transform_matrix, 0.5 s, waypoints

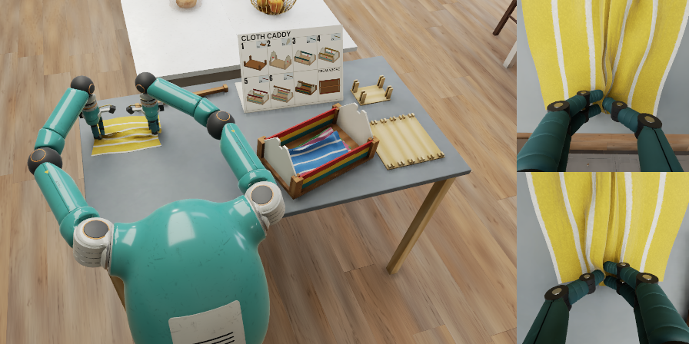R 639 18 877, 4 0 -100, 100 -5 4, 0, tips 0 -7 143, 12 9 147, -12 8 146. L 665 217 877, 3 -1 -100, -100 7 -3, 0, tips 0 8 144, 12 -7 146, -12 -9 146. Base. Camera -595 50 2090, 60 -22 -77, -29 -95 5
right matrix: 0.053 0.998 0.042 0.639 0.999 -0.053 0.003 0.018 0.005 0.042 -0.999 0.877; gripper: 0.000; thumb: 0.000 -0.007 0.143; index: 0.012 0.009 0.147; middle: -0.012 0.008 0.146
left matrix: -0.065 -0.998 0.026 0.665 -0.998 0.065 -0.010 0.217 0.009 -0.027 -1.000 0.877; gripper: 0.000; thumb: 0.000 0.008 0.144; index: 0.012 -0.007 0.146; middle: -0.012 -0.009 0.146
base: 0.000 0.000 0.000

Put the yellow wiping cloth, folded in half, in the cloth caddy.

right matrix: 0.054 0.998 0.040 0.639 0.999 -0.054 0.001 0.018 0.004 0.040 -0.999 0.883; thumb: 0.000 0.012 0.133; index: 0.012 -0.010 0.138; middle: -0.012 -0.009 0.138
left matrix: -0.065 -0.998 0.023 0.664 -0.998 0.064 -0.010 0.218 0.008 -0.024 -1.000 0.880; thumb: 0.000 -0.010 0.134; index: 0.012 0.008 0.138; middle: -0.012 0.008 0.138
